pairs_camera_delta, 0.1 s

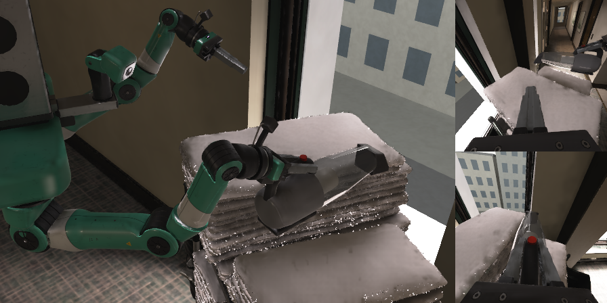R 170 28 1109, 74 5 67, 58 45 -67, 25. L 39 -227 1405, 80 59 -15, -49 48 -73, 0. Base. Camera 2256, 0 -83 -56

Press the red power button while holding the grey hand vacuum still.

R: position x=-25 y=-37 z=+50 rotation rx=+0.5 ry=-1.5 rz=-2.2 grip=-25 | L: position x=+1 y=+10 z=-16 rotation rx=+0.5 ry=+1.0 rz=+1.3 grip=+1 | base forward=+0 left=+0 turn_left=+0.0
